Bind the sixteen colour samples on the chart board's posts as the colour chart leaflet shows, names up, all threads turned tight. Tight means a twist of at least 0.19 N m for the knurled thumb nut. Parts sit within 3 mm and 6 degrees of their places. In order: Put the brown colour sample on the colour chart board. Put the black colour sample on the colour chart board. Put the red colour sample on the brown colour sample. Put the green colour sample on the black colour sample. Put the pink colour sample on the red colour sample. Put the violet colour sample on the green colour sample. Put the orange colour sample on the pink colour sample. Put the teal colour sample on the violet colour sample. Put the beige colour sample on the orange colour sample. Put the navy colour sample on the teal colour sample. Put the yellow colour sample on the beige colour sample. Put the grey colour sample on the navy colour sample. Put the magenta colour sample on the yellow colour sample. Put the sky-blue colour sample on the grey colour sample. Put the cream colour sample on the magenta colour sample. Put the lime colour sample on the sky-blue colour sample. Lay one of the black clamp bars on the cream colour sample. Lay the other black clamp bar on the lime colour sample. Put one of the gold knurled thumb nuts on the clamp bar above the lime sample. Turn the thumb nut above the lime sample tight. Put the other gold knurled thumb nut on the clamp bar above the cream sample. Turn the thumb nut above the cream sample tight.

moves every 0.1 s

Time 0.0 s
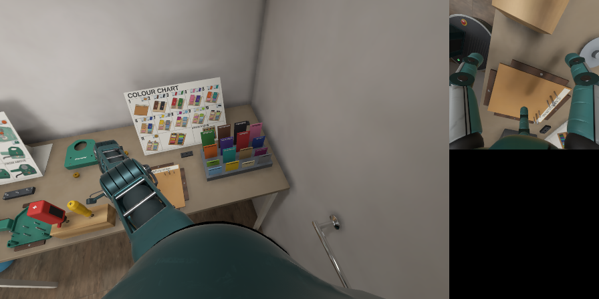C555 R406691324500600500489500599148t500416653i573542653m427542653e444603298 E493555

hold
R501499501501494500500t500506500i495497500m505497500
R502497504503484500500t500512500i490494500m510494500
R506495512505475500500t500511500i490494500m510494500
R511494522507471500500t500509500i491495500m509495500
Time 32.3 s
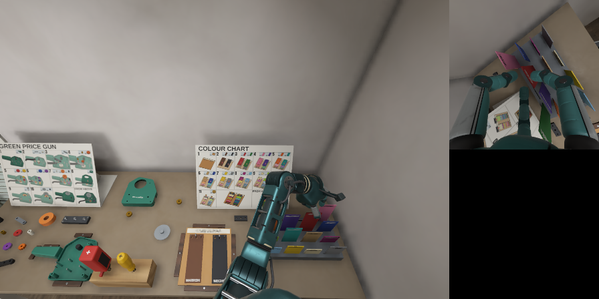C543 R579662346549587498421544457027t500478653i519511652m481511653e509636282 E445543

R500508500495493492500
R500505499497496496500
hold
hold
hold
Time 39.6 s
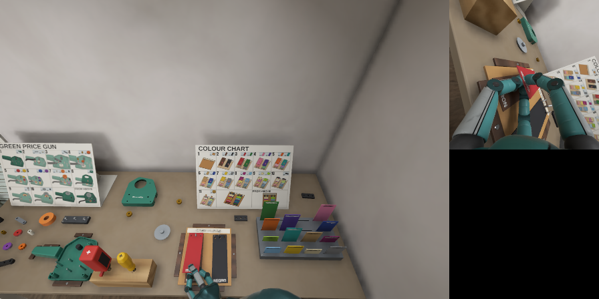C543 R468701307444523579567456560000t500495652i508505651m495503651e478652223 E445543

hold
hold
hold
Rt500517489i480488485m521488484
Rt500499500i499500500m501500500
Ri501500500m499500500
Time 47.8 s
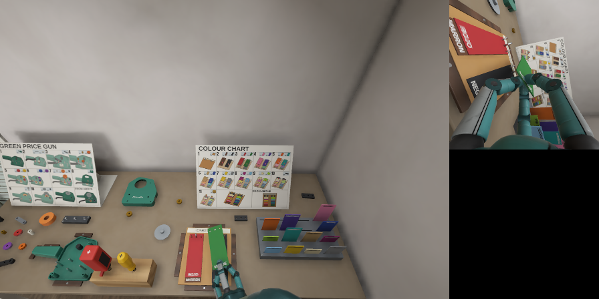C543 R493690307473516595572438531000t500494650i508505652m495503651e468650224 E445543

R494508495494517517500
R499504499497510509500
R500502500499504504500
hold
hold
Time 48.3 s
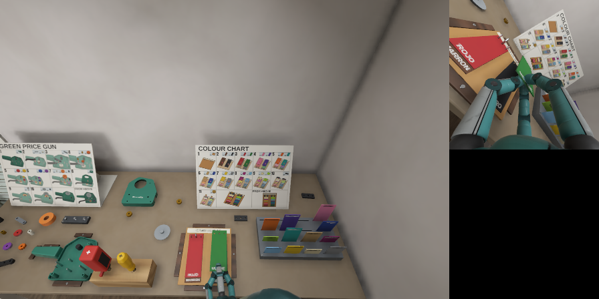C543 R492692305487518598586453520000t500494650i508505652m495503651e463649221 E445543

hold
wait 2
R500502500
R499504500500501500500
R499505501
R499505501500501501500
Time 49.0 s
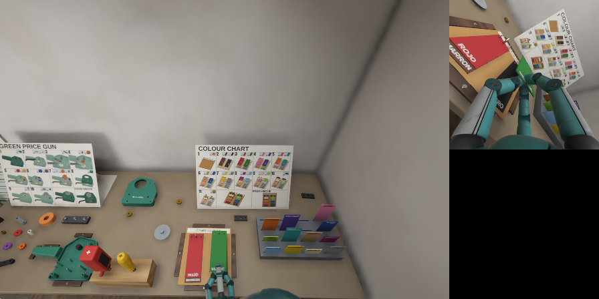C543 R492694305488518598586453519000t500494650i508505652m495503651e463649220 E445543

R500505501
R500506500
R500505501
R500505502
R500507501499500499500
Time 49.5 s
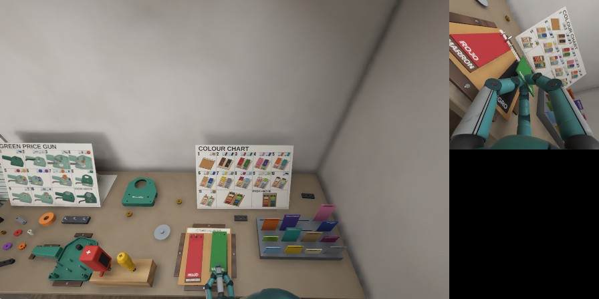C543 R492696306488518598587454519000t500494650i508505652m495503651e464649221 E445543

R500510500
R500512500499500499500
R500511500
R500507500
R500503500499500500500
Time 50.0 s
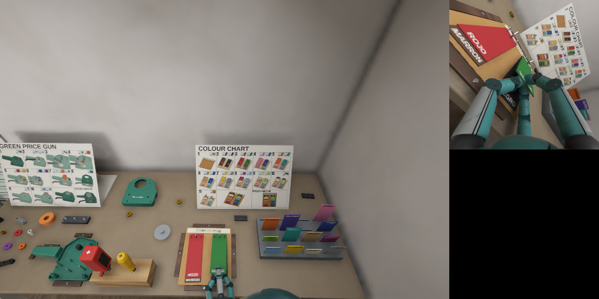C543 R492702306488519598586453519000t500494650i508505652m495503651e466650222 E445543

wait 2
Rt500527479m534480464
Rt500518487i472484475m526485477
Rt500499497i493496492m505497494
Rt500485502i509505500m488507501
Rt500485503i512507501m486508502
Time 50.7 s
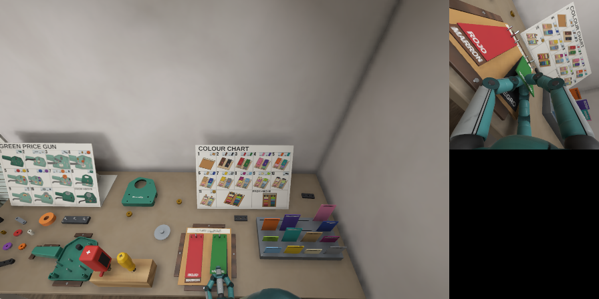C543 R492702306488520597586453520002t500490649i510506651m493504650e466650221 E445543

Rt500486503i512507502m484509503
Rt500494501i507504501m491505502
Ri502501500m497501500
R500500499
R498499496t500501500
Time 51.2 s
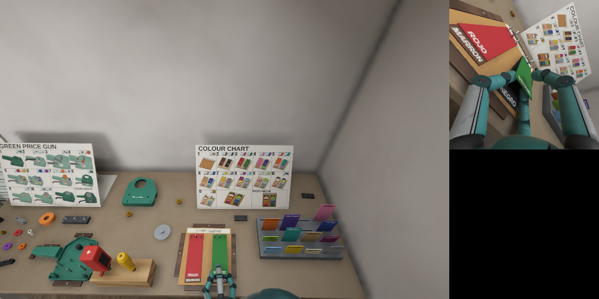C543 R492702306488520597586453520030t500477652i520512652m480512652e466650222 E445543

R496499492t500504499i495497498m506497498
R496498487t500501500i499500500m501499500
R498495484
R499490485501498498500
R501486488502494495500
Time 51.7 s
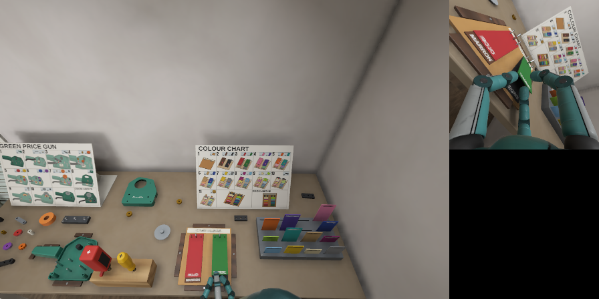C543 R490699299487519597585452521026t500478652i519511652m481511652e460648224 E445543

R508484493503486486500t500499500
R517483497505478476500
R530483503506475468500
R541483509506476464500
R550481514505477461500
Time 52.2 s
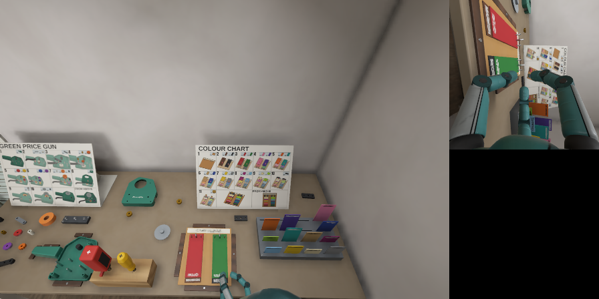C543 R501691298462524590543419539027t500477652i519511652m481511652e471652229 E445543

R554480516504478462500
R556480517503479464500
R557481518501479467500
R557481521498479469500
R555482524496479471500
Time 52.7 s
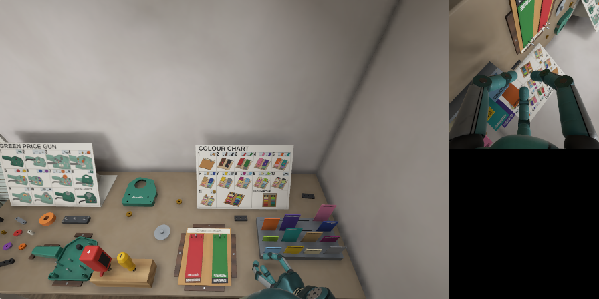C543 R531681307452550572469413539028t500477652i519511652m481511652e498653242 E445543

R554483527495479473500
R552483529493479474500
R550482532492480474500
R548482535492480474500
R546484538491480473500
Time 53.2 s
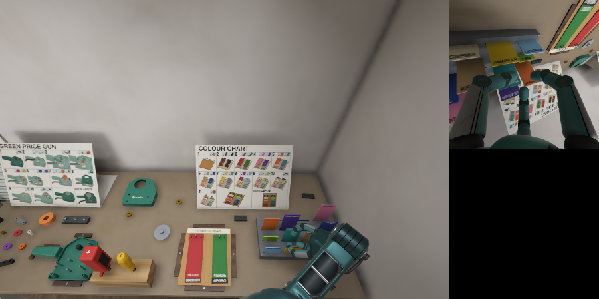C543 R559673323459579545420445525028t500477652i519511652m481511652e521642263 E445543

R545485540490481472500
R544487541489481471500
R543488540489480470500
R543489541488478468500
R541492540488477467500
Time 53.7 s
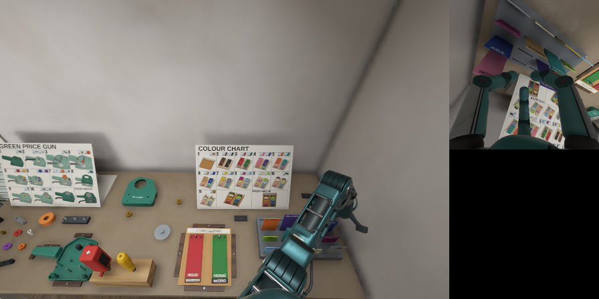C543 R584666343496599517400497495028t500477652i519511652m481511652e528625284 E445543

R534497536487476468500
R526502529486477471500
R515506519487481477500
R506509510489487483500
R501509503493492489500
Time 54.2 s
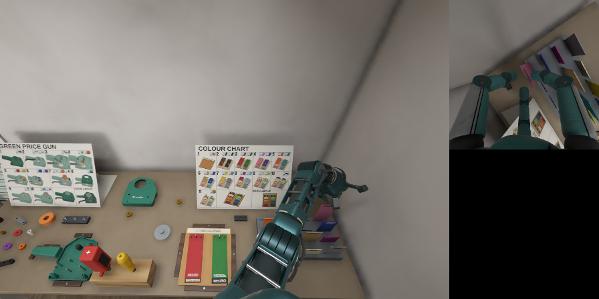C543 R598666356538592498417533455028t500477652i519511652m481511652e525617294 E445543

R499506501496495494500
R500504499
hold
R500501499500500500500
hold
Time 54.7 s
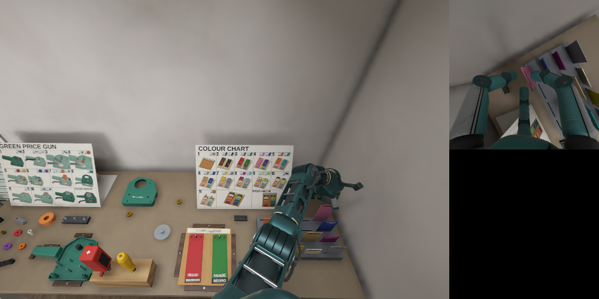C543 R598667356543590497421536450028t500477652i519511652m481511652e524619294 E445543

hold
hold
R500507500t500505500i496498500m504498500
R500514501
R499517501
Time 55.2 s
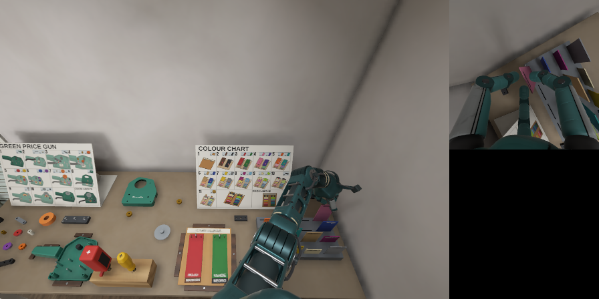C543 R598671357543590497421536450021t500482652i516509652m484509652e524618294 E445543

R499517501t500505500i496498500m504498500
R499514500i496498500m504498500
R500508500t500505500i496498500m504498500
R500503500t500505500i496498500m504498500
R500501500t500505500i496498500m504498500
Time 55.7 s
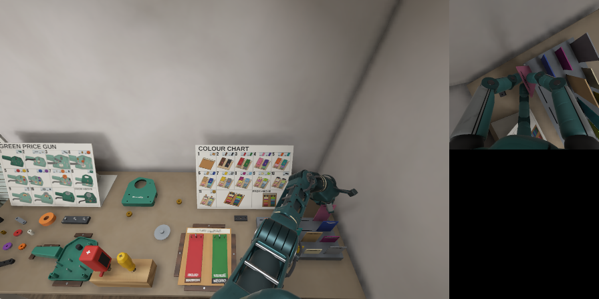C543 R598676357543590497421536450008t500488652i511507652m489506652e525616295 E445543

Rt500505500i496498500m504498500
Rt500505500i496498500m504498500
Rt500499500i500500499m504497500
R500498500t500499500m505497500
R500491500t500508496i490494495m508495495
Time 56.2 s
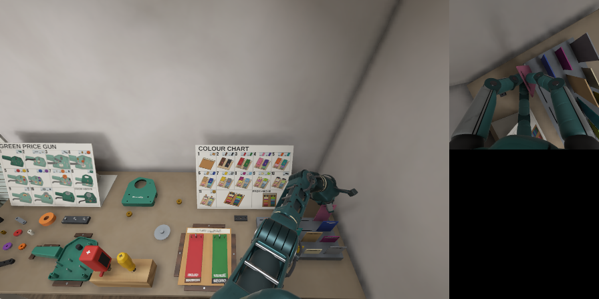C543 R598676357543590497421536450004t500490653i511506652m493504653e525616295 E445543

R499482500501501500500t500521488i474485482m523487481
R498472499507505504500t500531478i463479467m534481465
R493467496513510509500t500532476i462478462m536479462
R477470492519518516500
R460478488523523523500
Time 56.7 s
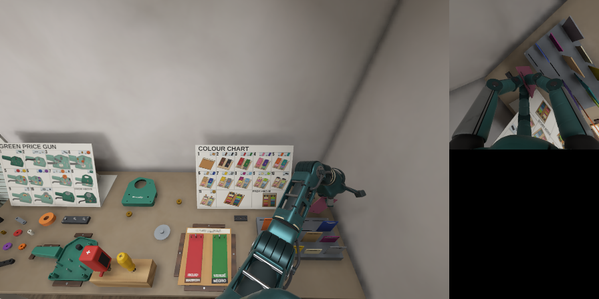C543 R590662355528595511408530475000t500494651i508505652m495503651e523622291 E445543

R447487486523522525500m535480463
R441494485519520524500
R439499485516519525500
R439502485515518525500
R439505485513517526500
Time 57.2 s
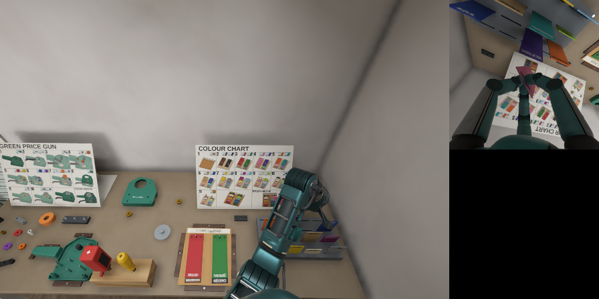C543 R558659348495591540402489514000t500494651i508505652m495503651e515636280 E445543

R440509485512517526500
R441513484510517527500
R442518483509517528500
R443522482507516528500
R445526481505515528500
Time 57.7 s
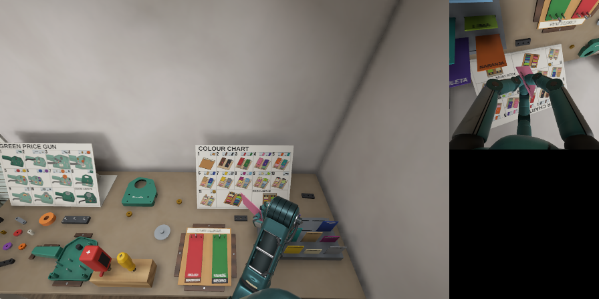C543 R526667340469573561427441534000t500494651i508505652m495503651e504647264 E445543

R446529480504515530500
R447529479503516531500
R447528477501516533500
R447526475498516534500
R447524472496517536500
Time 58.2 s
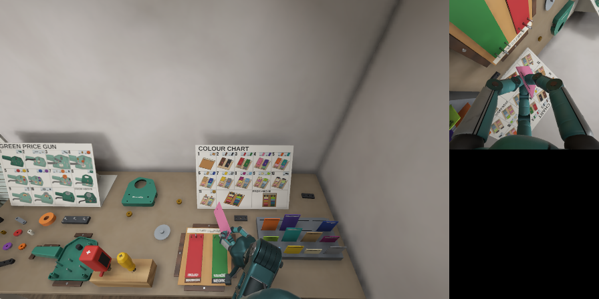C543 R497680328453549574483413547000t500494651i508505652m495503651e490653241 E445543

R448522471494517537500
R448521469492517539500
R450521468491516541500
R458519472491517541500
R467517477492517539500
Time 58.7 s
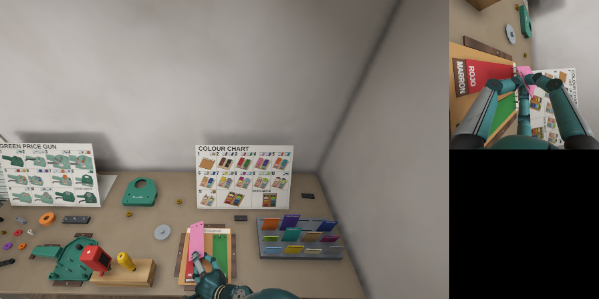C543 R472689313452525584557436551000t500494651i508505652m495503651e477651220 E445543

R481514486493515531500
R492511493495511522500
R498507498497507512500
R499503499498503505500
hold
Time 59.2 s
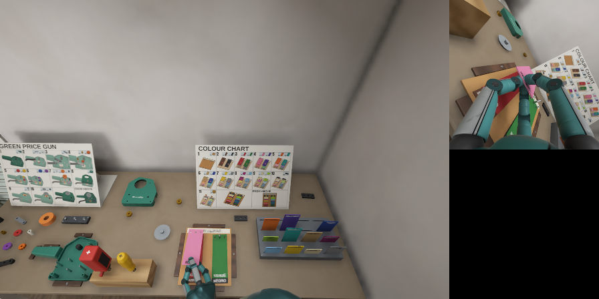C543 R468693310459517589579458545000t500494651i508505652m495503651e474650215 E445543

hold
hold
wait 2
R501503501
R500505501
R500506500500499501500
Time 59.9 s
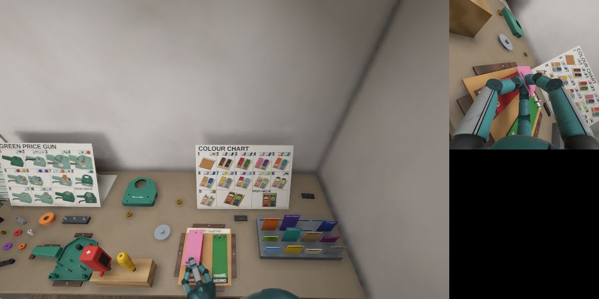C543 R468694311458517589579458545000t500494651i508505652m495503651e475650216 E445543

R500506500
R500506500
R500506500
R500505501
R500504502499500499500
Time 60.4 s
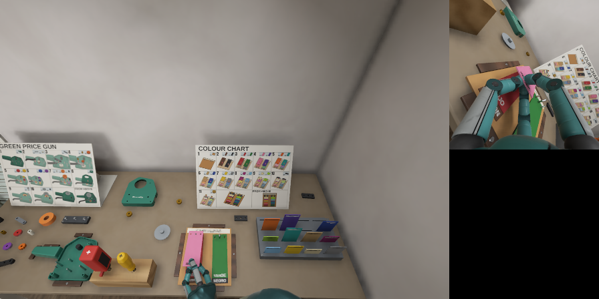C543 R468697311457517589579459546000t500494651i508505651m495503651e475651217 E445543

R500506501499500498500
R500509501499500497500
R500510501498499497500
R500509500498499497500
R500506500
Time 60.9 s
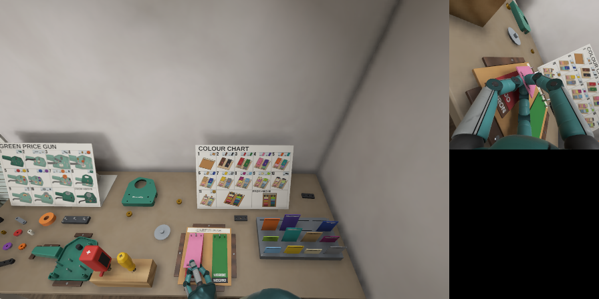C543 R468702311457522588576456548000t500494651i508505651m495503651e477651218 E445543

R500502500499500499500
hold
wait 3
Rt500529477i464479464m534480464
Rt500519486i474485478m524486478
Rt500498497i495497495m502499495
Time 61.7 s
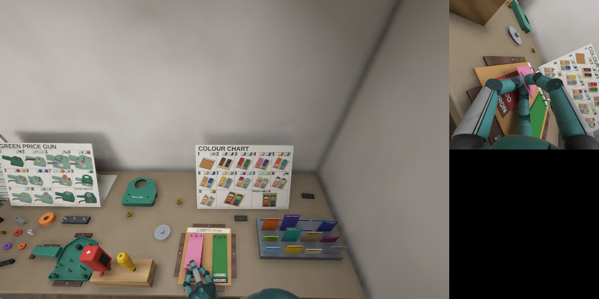C543 R468702311458522588576456548000t500494651i508505651m495503651e477651218 E445543

Rt500485501i510506501m487507501
Rt500485502i512507501m486508502
Rt500485503i513507502m485509503
Rt500494501i507504501m492504501
Ri501501500m498501500
